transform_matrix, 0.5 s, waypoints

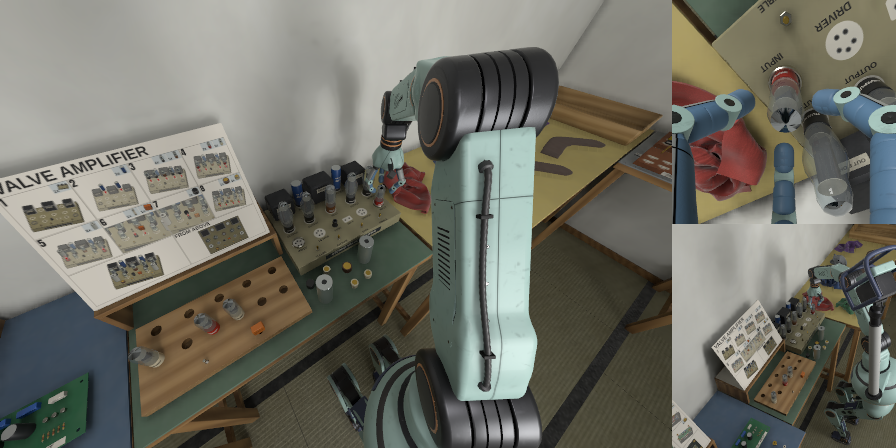R 454 -263 138, 0 0 -100, 90 43 0, 51, tips 0 -34 146, 29 16 146, -29 17 146. Base. Camera 44 170 629, 55 -34 -77, -52 -85 0
matrix: -0.432 0.902 0.003 0.454 0.902 0.432 -0.004 -0.263 -0.005 0.001 -1.000 0.138; gripper: 0.051; thumb: 0.000 -0.034 0.146; index: 0.029 0.016 0.146; middle: -0.029 0.017 0.146
base: 0.000 0.000 0.000

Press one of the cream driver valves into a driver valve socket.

matrix: -0.467 0.884 -0.003 0.443 0.884 0.467 -0.001 -0.205 0.000 -0.003 -1.000 0.203; gripper: 0.050
